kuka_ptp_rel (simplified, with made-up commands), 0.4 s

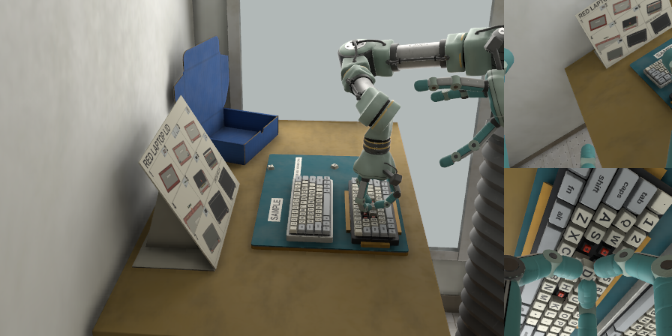R joints 76 54 -92 125 -137 101 -104, 394 -243 55, 2 -1 -100, 82 -57 2, 14, tips 0 -14 132, 13 7 133, -14 7 133. L joints 95 47 -71 138 -147 71 -45, 484 42 401, 68 -63 -37, -67 -74 5, 142, tips 0 82 147, 71 -41 147, -71 -41 147. Torso joints 386. Camera 1204 839 802, -38 -82 -43, -90 43 -2

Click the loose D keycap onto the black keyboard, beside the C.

R: PTP_REL {A1 -0.01, A2 -0.90, A3 -0.25, A4 -0.69, A5 0.40, A6 -0.22, A7 -1.10}
R: GRIP(0.0)
L: PTP_REL {A1 -0.05, A2 0.08, A3 0.02, A4 -0.03, A5 0.06, A6 -0.10, A7 -0.04}
